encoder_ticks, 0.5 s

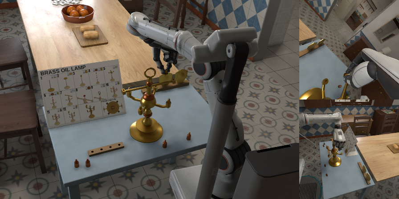R joints -23 24 74 -81 123 54, 609 83 1088, -17 -9 -98, 21 -98 5, 0, tips 21 50 176, 23 77 179, 9 64 89, -14 61 79, -31 59 72. Torso joints 462. Camera -686 578 1975, 75 -24 -62, -27 -96 5
1785,2319,2892,1132,3451,2665,0,21,50,176,23,77,179,9,64,89,-14,61,79,-31,59,72,462

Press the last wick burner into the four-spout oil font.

1758,2383,2895,1186,3346,2761,0,24,67,170,26,59,172,9,64,89,-14,61,79,-30,59,72,462
